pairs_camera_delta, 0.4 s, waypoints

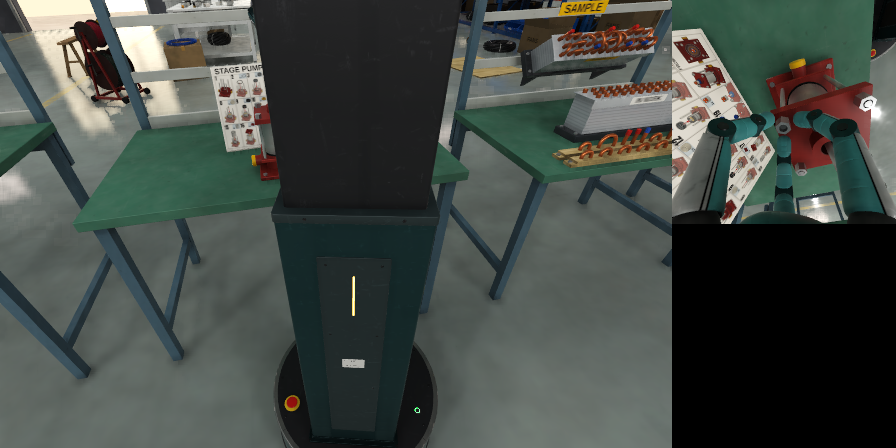R -153 -406 1071, -1 80 60, -59 48 -65, 28, tips 0 -22 152, 19 11 152, -19 11 152. Base. Camera 1328, -3 -79 -62

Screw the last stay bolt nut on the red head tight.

position x=+1 y=+0 z=+0 rotation rx=-1.1 ry=-35.9 rz=-28.4 grip=+1 thumb thumb_x=+0 thumb_y=+0 thumb_z=+0 index index_x=+0 index_y=+0 index_z=+0 middle middle_x=+0 middle_y=+1 middle_z=+0 | base forward=+0 left=+0 turn_left=+0.0
